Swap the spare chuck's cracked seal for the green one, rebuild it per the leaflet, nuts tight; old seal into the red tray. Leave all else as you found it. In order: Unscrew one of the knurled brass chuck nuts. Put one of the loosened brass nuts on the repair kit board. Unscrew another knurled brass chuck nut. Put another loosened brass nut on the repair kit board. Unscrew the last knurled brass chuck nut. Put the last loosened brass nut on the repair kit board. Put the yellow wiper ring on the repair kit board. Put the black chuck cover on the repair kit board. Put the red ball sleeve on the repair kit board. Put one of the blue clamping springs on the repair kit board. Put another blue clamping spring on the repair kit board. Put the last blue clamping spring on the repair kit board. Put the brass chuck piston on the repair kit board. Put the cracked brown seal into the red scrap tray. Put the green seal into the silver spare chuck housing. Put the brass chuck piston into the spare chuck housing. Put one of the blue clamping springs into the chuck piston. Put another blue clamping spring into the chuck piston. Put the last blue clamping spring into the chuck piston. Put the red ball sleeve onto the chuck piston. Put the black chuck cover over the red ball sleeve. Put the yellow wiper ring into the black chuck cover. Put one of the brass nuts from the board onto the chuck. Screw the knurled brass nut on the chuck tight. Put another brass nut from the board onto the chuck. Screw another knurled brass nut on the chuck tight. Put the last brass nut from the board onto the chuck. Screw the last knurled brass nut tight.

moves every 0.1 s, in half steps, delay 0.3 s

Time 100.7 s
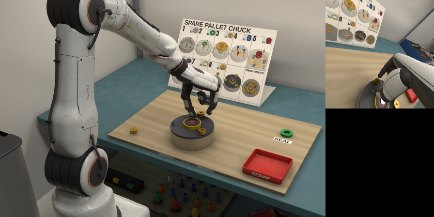C529 R524669550500600500597500525020t521537676i521596678m509561596r485559585l469556578e453552457

R498482499500548500500m500500503l501500502
R498490499500564500500t500499500m500501503r500499502l500500502
R498496499499582502500r500499502l500500502
R498500499497596501500l500500502
R497502501497600501500
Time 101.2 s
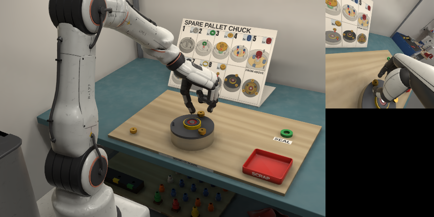C529 R524666550500600501600500499021t521537676i522597678m509561603r486558592l469557581e454553460

R497502501497602501500l501499501
R500502500499600502500l501499501
R500502500499600502500l501499501
R500502500498600504500
R498502499498602504500
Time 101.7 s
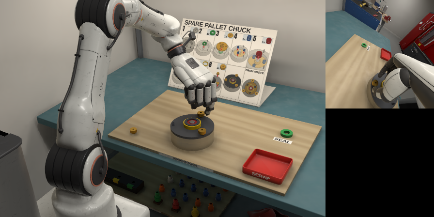C529 R523666551501600501560500420022t521536676i522597678m509562605r486557594l469556584e461563482

R501502498501602503500
R501502498502602501500
R501502498501602503500
R503500499501598503500t500502500i500497500
R504500497504586502500t500508500i500492500
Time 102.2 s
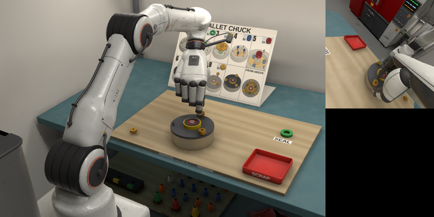C529 R523666551502600500470500404022t521536676i522597678m509562605r486557594l470555584e475579496

R502500496504572502500t500511500i500489500
R499508497504550502500t500501500i500498499
R501516498504534502500t501505499i501494498m500500497r500501497l500501498
R499514497504518502500t500502500i500498500m499500500r500500499l500500501
R499508497t500502501i500499501r500500501l500500501
